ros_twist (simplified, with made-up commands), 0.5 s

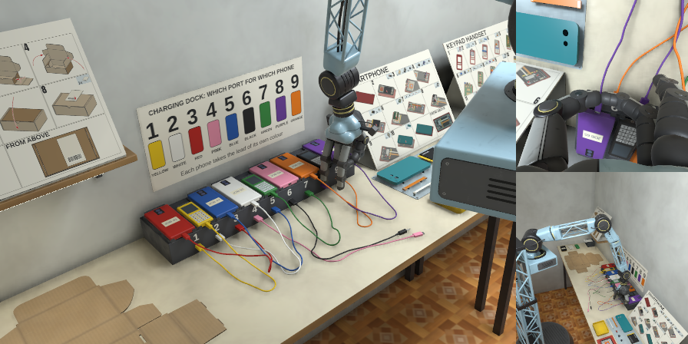R 594 -455 74, -6 -18 -98, 21 96 -19, 0, tips 0 -12 159, 30 95 176, 0 6 162, -30 95 176. Base. Camera 17 808 822, 52 -71 -48, -83 -55 -8

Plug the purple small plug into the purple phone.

twist: {linear: {x: -0.028, y: 0.010, z: 0.006}, angular: {x: 0.00, y: 0.00, z: 0.00}}
gripper: {position: 0.000}
thumb: {thumb_x: 0.000, thumb_y: -0.013, thumb_z: 0.010}
index: {index_x: 0.000, index_y: -0.004, index_z: 0.002}
middle: {middle_x: 0.000, middle_y: 0.020, middle_z: 0.018}
ring: {ring_x: 0.000, ring_y: -0.002, ring_z: 0.002}
cmd_vel: {linear: {x: 0.000, y: 0.000}, angular: {z: 0.000}}
